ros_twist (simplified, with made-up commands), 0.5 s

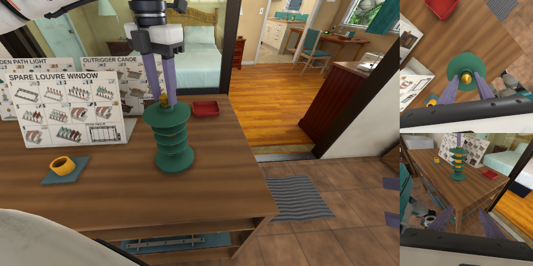R 383 -257 199, 28 76 -59, 94 -34 0, 77. L 457 258 269, 0 0 -100, -21 -98 0, 48. Base. Head 21 42. Camera 148 31 466, 69 27 -67, 37 -93 0

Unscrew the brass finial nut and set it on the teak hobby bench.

right_twist: {linear: {x: 0.000, y: 0.000, z: 0.000}, angular: {x: 0.00, y: 0.00, z: 0.00}}
right_gripper: {position: 0.077}
left_twist: {linear: {x: 0.000, y: 0.000, z: -0.003}, angular: {x: 0.00, y: 0.00, z: 0.00}}
left_gripper: {position: 0.018}
cmd_vel: {linear: {x: 0.000, y: 0.000}, angular: {z: 0.000}}
head: {pan: 0.00, tilt: 0.00}
